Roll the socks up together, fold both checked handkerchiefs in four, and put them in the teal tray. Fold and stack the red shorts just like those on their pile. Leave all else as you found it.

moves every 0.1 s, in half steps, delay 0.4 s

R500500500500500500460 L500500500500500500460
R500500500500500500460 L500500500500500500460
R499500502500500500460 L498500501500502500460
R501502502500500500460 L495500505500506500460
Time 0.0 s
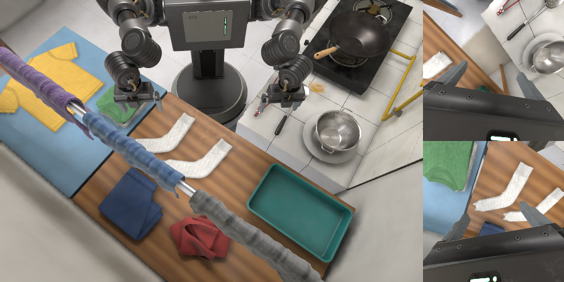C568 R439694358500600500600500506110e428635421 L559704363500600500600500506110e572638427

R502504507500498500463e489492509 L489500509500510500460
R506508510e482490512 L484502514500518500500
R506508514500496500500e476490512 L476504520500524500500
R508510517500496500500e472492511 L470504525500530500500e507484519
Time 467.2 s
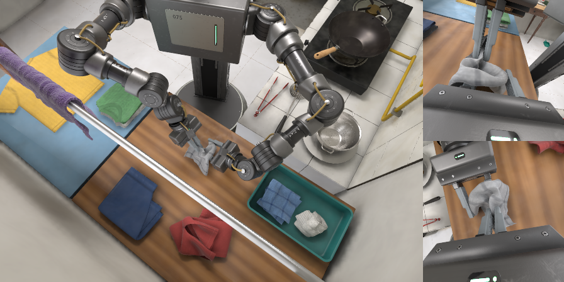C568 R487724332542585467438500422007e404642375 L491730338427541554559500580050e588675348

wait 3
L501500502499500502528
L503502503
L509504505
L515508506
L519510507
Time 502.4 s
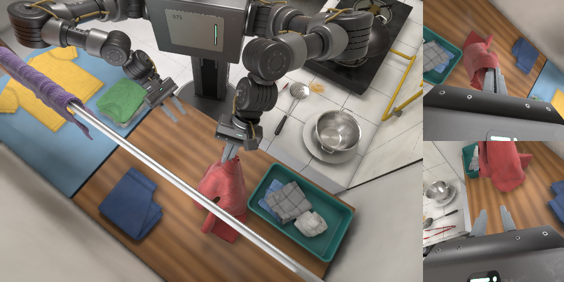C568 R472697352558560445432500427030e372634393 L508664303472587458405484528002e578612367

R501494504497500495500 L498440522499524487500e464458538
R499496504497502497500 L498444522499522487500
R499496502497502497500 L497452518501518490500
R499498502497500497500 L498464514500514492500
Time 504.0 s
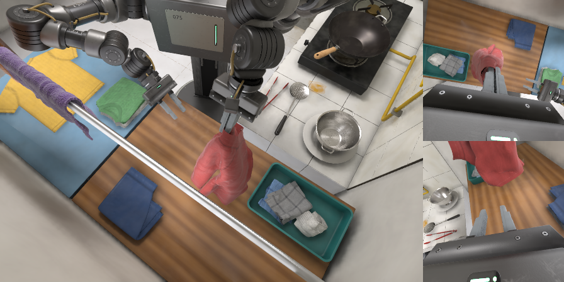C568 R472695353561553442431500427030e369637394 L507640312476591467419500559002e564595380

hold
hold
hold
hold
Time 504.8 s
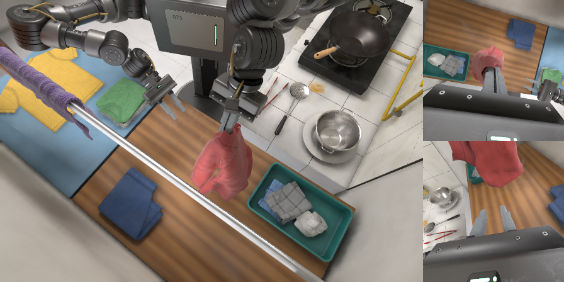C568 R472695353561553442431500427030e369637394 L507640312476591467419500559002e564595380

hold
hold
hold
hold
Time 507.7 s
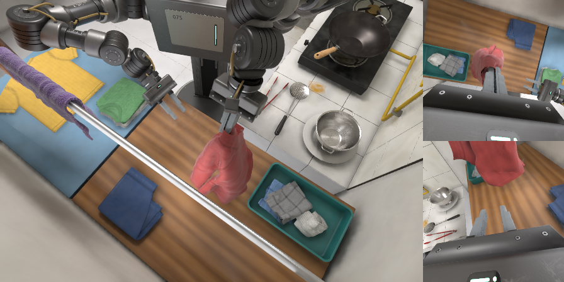C568 R472695353561553442431500427030e369637394 L507640312476591467419500559002e564595380

R507488498497502497500 L502500499505480505500e499496504
R507486496495502496500 L501498498506476508500
R507486496495504495500 L502498501506474508500e496494505
R507484496495504495500 L502498501507474510500
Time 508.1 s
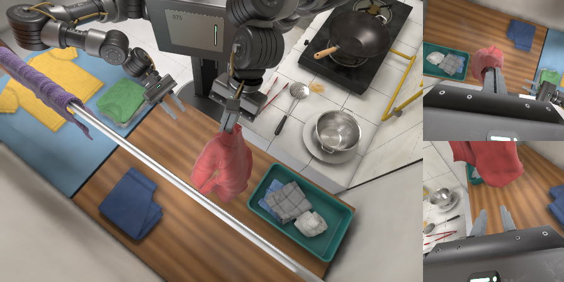C568 R472694353561552440431500428030e369637394 L507640312477591467416498555002e564596380

R509484496495504495500 L502498499508474509500
R509484496493502494500 L502500499508472509500
R507484496493502494500 L501500498506472508500e497498503
R505484495493504494500 L500500500506472510500
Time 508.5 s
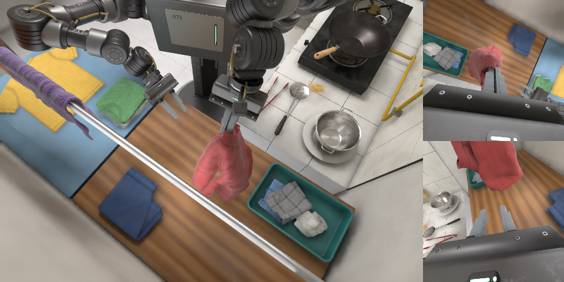C568 R473692352562549438429499429030e370637393 L507640312477592467410493542002e564595381

R507484496495504496500 L502498501507474510500e498496506
R509484496495504496500 L504498501507474510500
R509484496495504495500 L504498499508472509500
R507486496495504495500 L501498498506472508500
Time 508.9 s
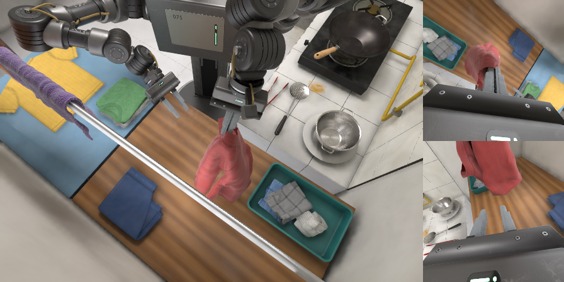C568 R475688351562543435428500431030e371637392 L508640312478592467404485522002e563595380

R507486496495502495500 L501500498506472508500e496498501
R507484496493502494500 L500500500506472508500
R509484496493504494500 L502498501508472509500
R509484496493504496500 L502498501507474510500e498500499
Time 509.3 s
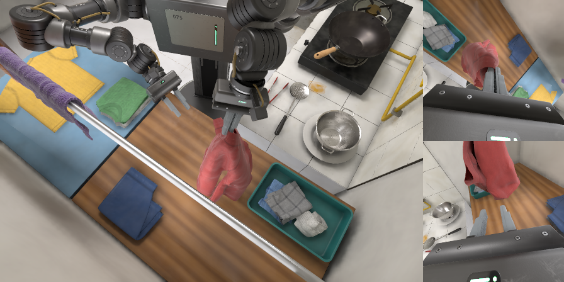C568 R477685350562539432426500433030e373635392 L508640312478592468403478504002e563595380

R509484496495504496500 L502500499507474510500
R507484496495502495500 L504500499506474508500
R507484496495502495500 L502498501506472508500e498498501
R505486495495504495500 L500498500508472509500e496494505
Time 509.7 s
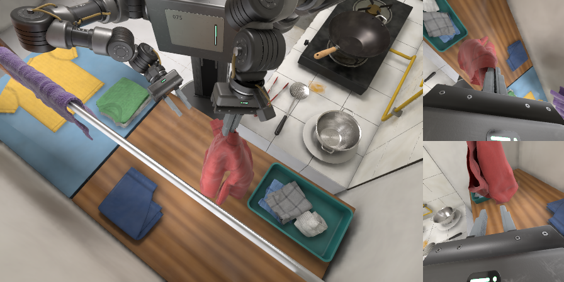C568 R478682350561534429424500435030e375635391 L508640311478592468405472484002e562595380

R507484498495504496500 L500498500508472509500
R509484498495504496500 L502498499506476508500
R507486498495502496500 L502500499506478508500
R505490497495502496500 L502500499504482507500
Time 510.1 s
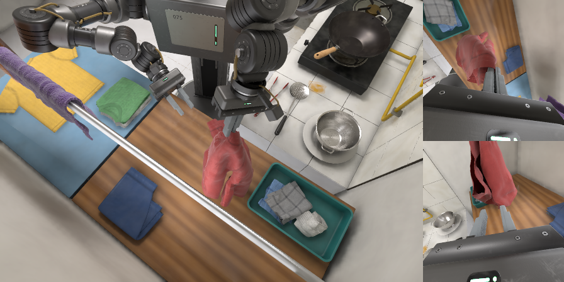C568 R480680349561530427423500436030e376635390 L509640311478592469410468469002e562595380

R503492497497502497500 L500500500503486505500
L499498502501492502500
L499498502502496501500
hold
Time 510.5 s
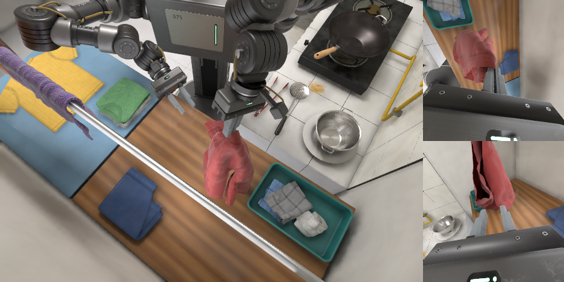C568 R481677348560526425422500438030e378633389 L509640311478593469419466453002e561595380

L500500500500498500500
hold
hold
hold
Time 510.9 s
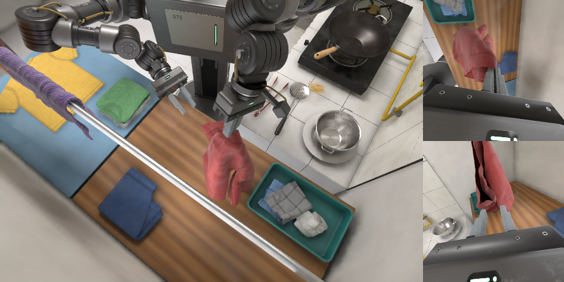C568 R482676348560524424421500438030e379633389 L509640311478593470423465447002e561595380

hold
hold
hold
hold
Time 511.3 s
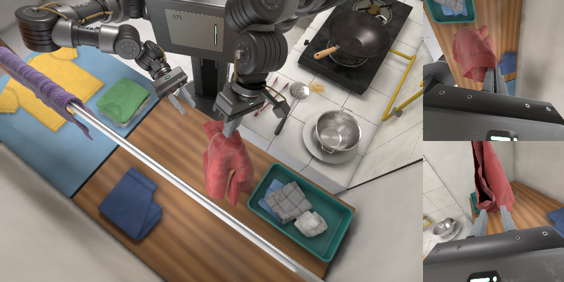C568 R481676348560524424421500438030e379633389 L509640311479593469424464446002e561595380

hold
hold
hold
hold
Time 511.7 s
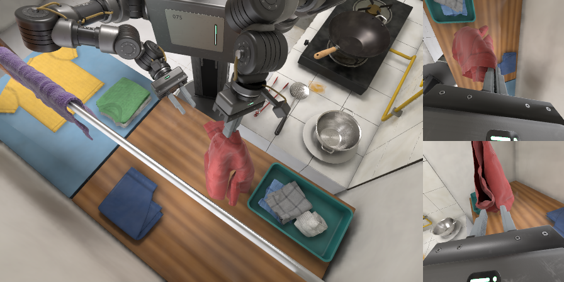C568 R481676348560524424421500438030e379633389 L509640311479593469424465446002e561595380

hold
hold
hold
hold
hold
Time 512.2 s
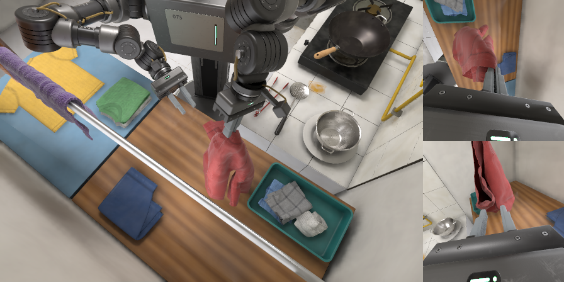C568 R481676348560524424421500438030e379633389 L509640311479593469424464446002e561595380

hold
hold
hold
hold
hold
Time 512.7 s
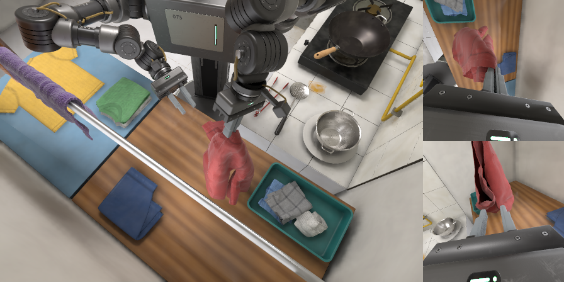C568 R481676348560524424421500438030e379633389 L509640311479593469424465446002e561595380

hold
R500500500500500500487
hold
R502496499498500501500
R507492496496498507500e511480505
R512486493495496511500
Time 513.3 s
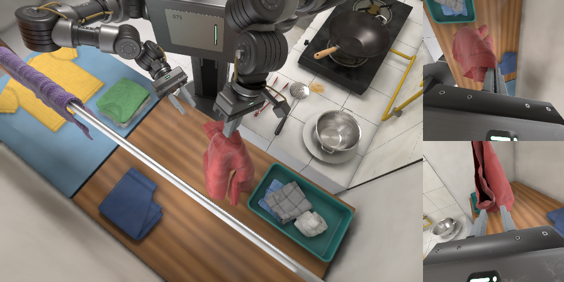C568 R481676348560524424421500438030e379633389 L509640311479593469424464446002e561595380

R520480489493496517500
R523476486492494521500
R528474483489494524500
R526476482489494524500
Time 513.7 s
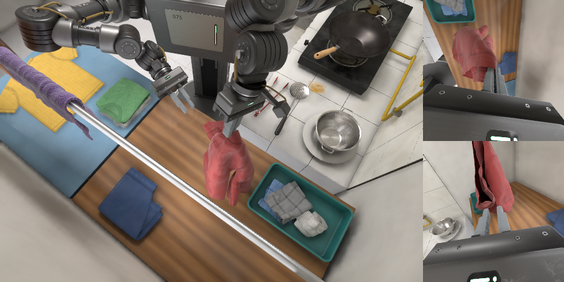C568 R482675347560525424422497438017e381631389 L509640311479593469424465446002e561596380

R526478482489494524500
R524480480490494520500
R527486477494496515500
R526494474495498509500
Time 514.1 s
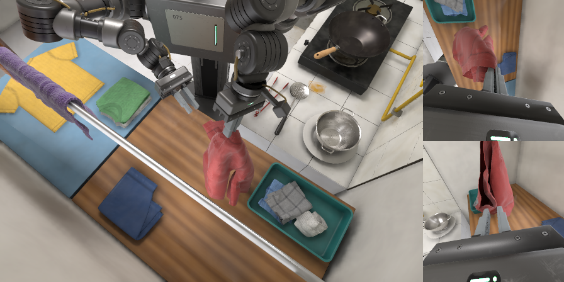C568 R487671344559528424426482435017e387623390 L509640311479593469424465446002e561596380

R521502477498498506500
R516506480
R510506486
R506504493
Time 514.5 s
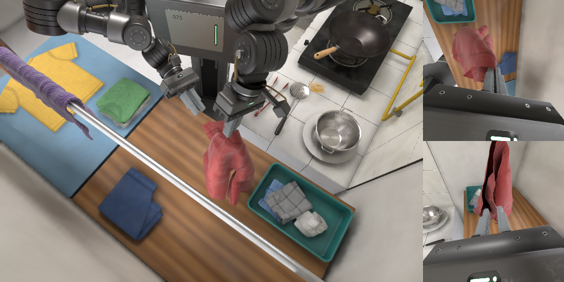C568 R492667340558532425431470434017e393620390 L509640311479593469424465446002e561596380

hold
hold
hold
R500498500
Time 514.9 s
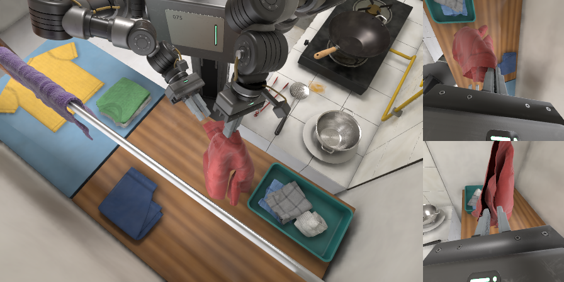C568 R495668336558532425432468434017e395622388 L509640311479593469424465446002e561596380

R501498498
R506496493
R509496490499500502500
R513496485e515494498
R515500483
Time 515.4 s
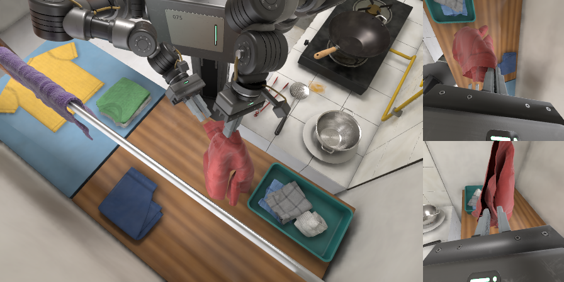C568 R495669336558532425432468434017e395622388 L509640311479593469424465446002e561596380

R516504482
R516508482
R511506482
R510506486
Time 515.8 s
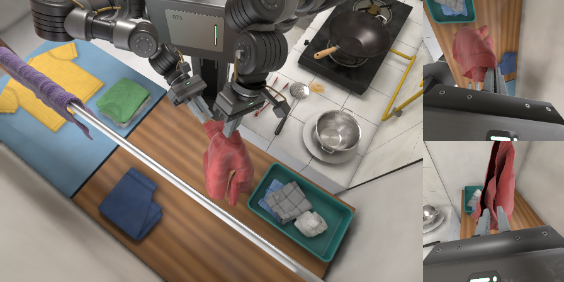C568 R497668334557533425432467434017e397622387 L509640311479593469424465446002e561595380

R507504491
R505502495
hold
hold
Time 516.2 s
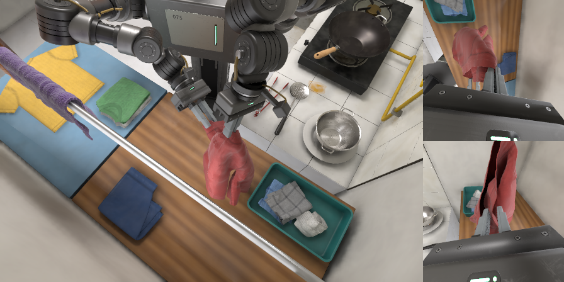C568 R500669330557533425432468434017e399624385 L509640311479593469424465446002e561596380

hold
R499500502500500500483
hold
hold
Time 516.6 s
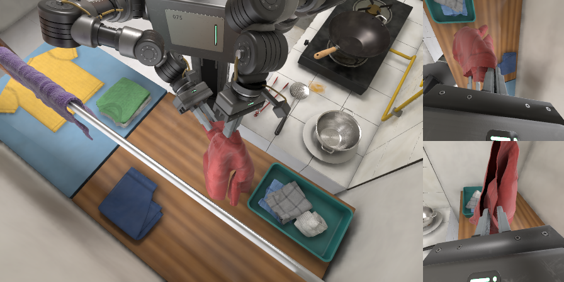C568 R501670329557533425432467434017e400625384 L509640311479593469424465446002e561596380

hold
hold
hold
hold
hold
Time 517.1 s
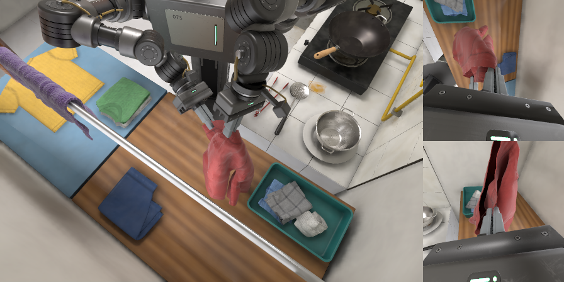C568 R501670329557533425432467434002e400625384 L509640311479593469424464446002e561596380

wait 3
R498498499501502498500
R496496501505506497500 L501502502
R495492505507508498500 L501504502
R492490506511512497500 L503508503
R490488507516516494500 L505510504
R487484509521520493500 L506512502
R485484510521522493500 L506512502
R485484510521522493500 L505512504
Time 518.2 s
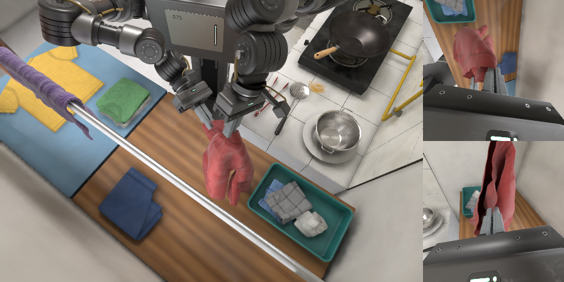C568 R500669329555534424429471436002e402622386 L509640311479593469424464446002e562596379

R485484508521522493500 L505512504
R487484509521522493500 L505514504
R485484510523522494500 L505514504
R485484510523522492500 L505514504
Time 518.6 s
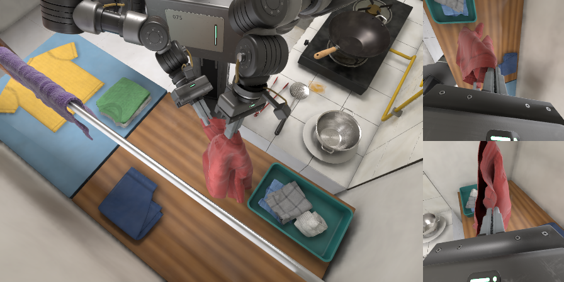C568 R497666331547542422420482442002e406614390 L511643311479593469424465446002e565597379

R485482510521522491500 L505512504
R485484510521522493500 L505512504
R485484510521522493500e517474521 L505512504
R486484513521520493500 L505514504
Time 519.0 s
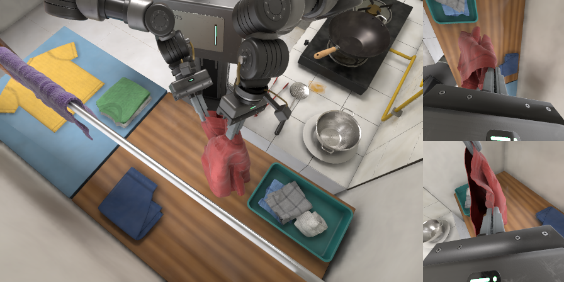C568 R495663333539550423413492451002e409610393 L511645312479593469424465446002e568598378

R488482513521520493500 L503514505500502500500
R487482511521522493500 L500516506
R487482509521522491500 L498518508499504502500
R487482509521522491500 L498518508501504502500
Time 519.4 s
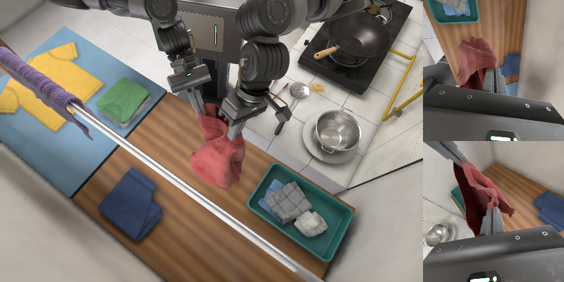C568 R491660335530560426406504466002e413604397 L513648312479593469424464446002e571599377

R487482509521522493500 L498520508501504502500
R487482511521522493500 L497520510499504502500e516506501
R487480511521522493500 L495520509499506502500
R487480511521522493500e515482519 L495518511499506502500
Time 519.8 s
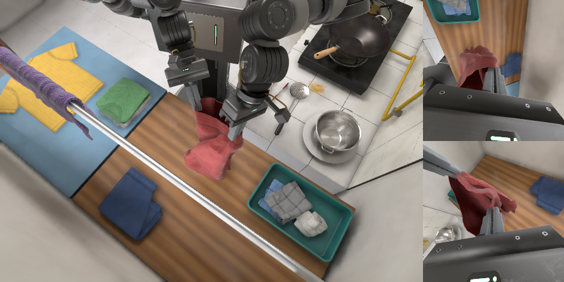C568 R489657337524568431403512479002e414602399 L513651313478593469423464447002e573601376

R487480509521520493500e518476526 L495520511499504502500
R487480509521522491500e518478526 L497520510499504502500
R488480511521520491500e521482522 L497520510499506502500
R488480511521522493500e523482523 L495520509499506502500
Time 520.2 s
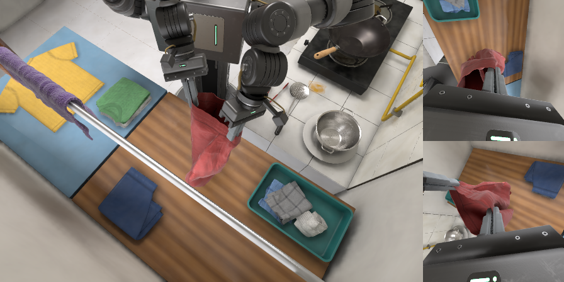C568 R487653339517577439402519497002e418599402 L512656315475592470421463450002e577603376

R487480511521522493500e523484521 L495520509499504502500
R487480511521522493500e524486519 L498520508499504502500
R488480511519520493500e523486521 L500520506500504500500
R489482509516516496500e518490518 L503520505
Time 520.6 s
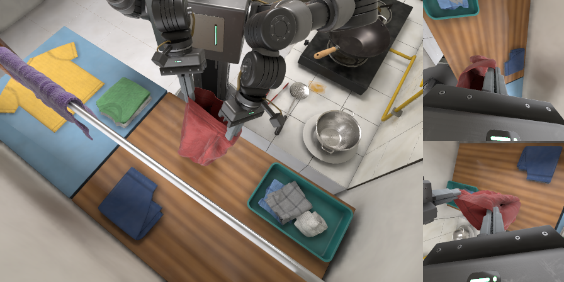C568 R484649341513585449404524514002e422595407 L511660317473592471420462454002e580605375

R488482507511512497500e513492512 L506518502499500498500
R488486507 L507514498
R488488505502506501500
L510512494
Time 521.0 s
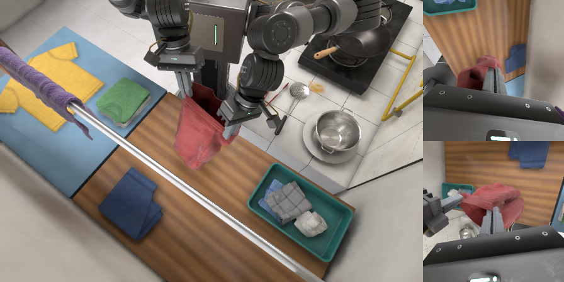C568 R483647342512591459408525530002e426593410 L509662319470591472419460456002e583607374

hold
hold
hold
hold
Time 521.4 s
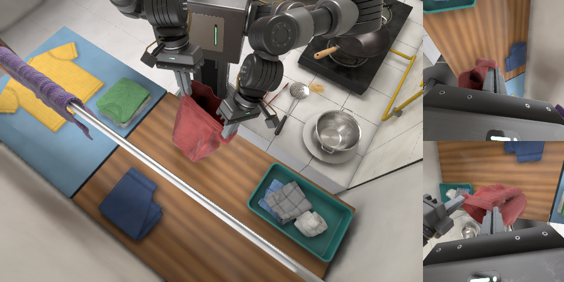C568 R482646343511592463409525534002e428593410 L509663320468591472419459457002e583607374

hold
hold
hold
hold
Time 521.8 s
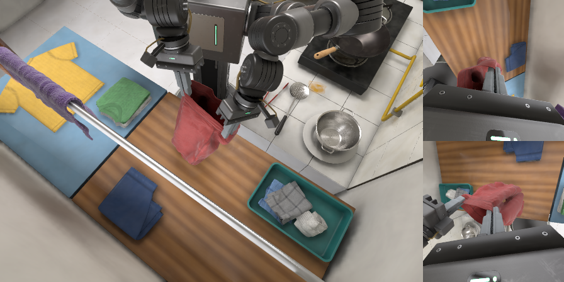C568 R482646343511592463409525534002e428593410 L509663320468591472419459457002e583607374

hold
hold
hold
hold
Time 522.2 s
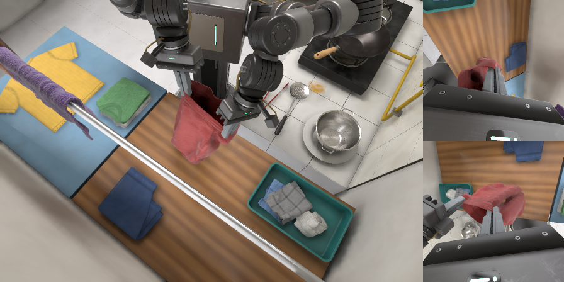C568 R482646343511592463409525534002e428593410 L509663320468591472419459457002e583607374

hold
hold
hold
hold
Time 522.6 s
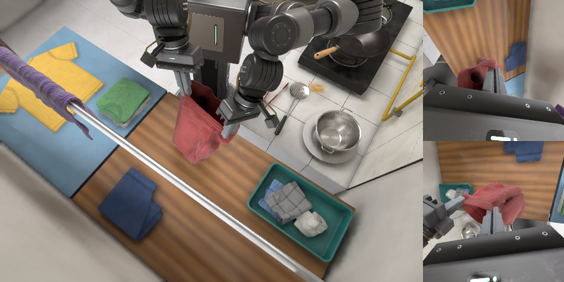C568 R482646343511592463409525534002e428593410 L509663320468591472419459457002e583607374

hold
hold
L500498500500500500500
hold
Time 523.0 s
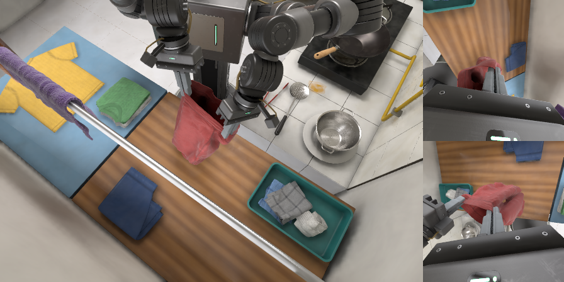C568 R482646343511592463409525534002e428593410 L509663320468591472419459457002e583607374

L502502499
hold
R493494502500502500500
hold
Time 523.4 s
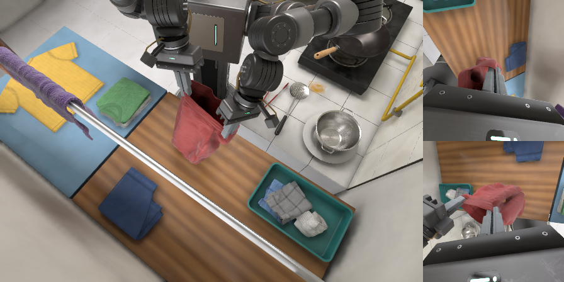C568 R482646343511592463409525534002e427593410 L508662320467590473420458458002e584607374

L500498500500500500500
hold
hold
hold
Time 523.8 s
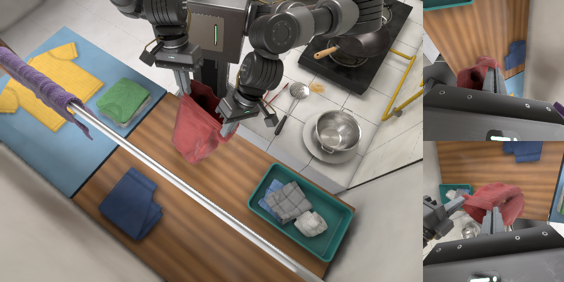C568 R482645343511592463410525535002e427593410 L508662321467590473420458458002e584607374

hold
L500500500500500500500
hold
hold
